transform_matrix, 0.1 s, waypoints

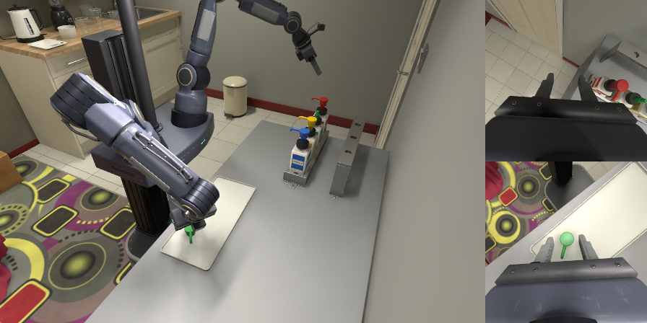R 384 -332 66, -42 27 -86, 54 84 0, 50. L 509 475 265, 50 25 -83, 44 -90 0, 48. Base. Camera 766 -763 722, -35 71 -62, 90 44 0
right matrix: -0.726 0.541 -0.424 0.384 0.467 0.841 0.274 -0.332 0.504 0.001 -0.863 0.066; gripper: 0.050
left matrix: 0.742 0.443 0.503 0.509 0.367 -0.896 0.248 0.475 0.561 0.001 -0.828 0.265; gripper: 0.048
base: 0.000 0.000 0.000

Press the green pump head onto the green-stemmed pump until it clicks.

right matrix: -0.724 0.547 -0.421 0.377 0.474 0.837 0.274 -0.327 0.502 -0.001 -0.865 0.039; gripper: 0.040
left matrix: 0.745 0.430 0.509 0.510 0.355 -0.903 0.243 0.475 0.564 0.000 -0.825 0.266
base: 0.000 0.000 -0.001
